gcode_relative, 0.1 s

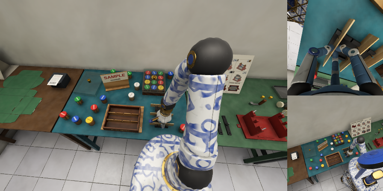R 336 60 43, 0 0 -100, 100 0 0, 3, tips 0 -11 147, 7 5 147, -8 5 147. Base. Camera 13 157 794, 58 5 -81, 8 -100 0

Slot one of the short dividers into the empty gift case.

G91 G1 X0.0 Y0.0 Z0.0 A0.0 B0.0 C0.0 S11.3
M100 (thumb) 0.0 7.5 -6.7
M100 (index) -9.0 -4.7 -9.5
M100 (middle) 9.9 -5.1 -10.9
